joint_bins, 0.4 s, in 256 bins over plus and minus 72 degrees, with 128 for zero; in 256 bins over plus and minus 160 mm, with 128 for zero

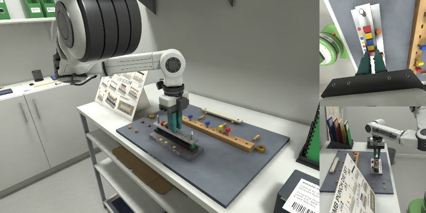R joints -89 72 103 129 -68 -92 49, 598 111 95, 0 0 -100, 100 -1 0, 15. Torso joints 485. Base. Camera 169 -333 443, 58 71 -40, 75 -66 -7

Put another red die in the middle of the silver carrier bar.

128 127 129 127 129 129 129 70 128 128 128 128
